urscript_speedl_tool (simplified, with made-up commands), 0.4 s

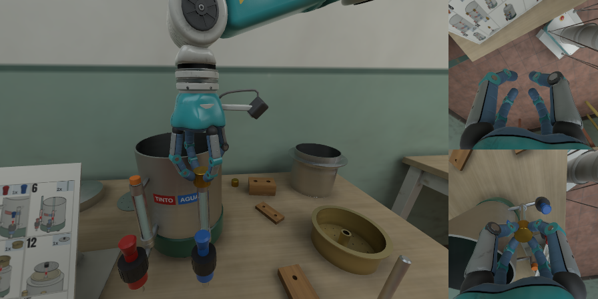R -39 135 257, -1 100 -1, -81 -1 -58, 24, tips 0 -19 123, 19 0 123, 0 19 124, -18 0 123. L -445 64 -34, 1 100 0, 91 -1 42, 30, tips 0 22 123, 22 0 123, 0 -22 123, -22 0 123. Base. Camera 396, 0 35 93, 100 0 0

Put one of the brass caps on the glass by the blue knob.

right: speedl(in_tool([0.000, 0.000, 0.002, 0.00, 0.00, 0.00]), a=5)
right: rq_move(185)
right: set_thumb([0.000, -0.025, 0.006])
right: set_index([0.026, 0.000, 0.007])
right: set_middle([-0.001, 0.032, 0.005])
right: set_ring([-0.028, 0.000, 0.007])
left: speedl(in_tool([0.000, 0.000, 0.000, 0.00, 0.00, 0.00]), a=5)
left: rq_move(194)
left: set_thumb([0.000, 0.000, 0.000])
left: set_index([0.000, 0.000, 0.000])
left: set_middle([0.000, 0.000, 0.000])
left: set_ring([0.000, 0.000, 0.000])
set_base([0.000, 0.000, 0.000])
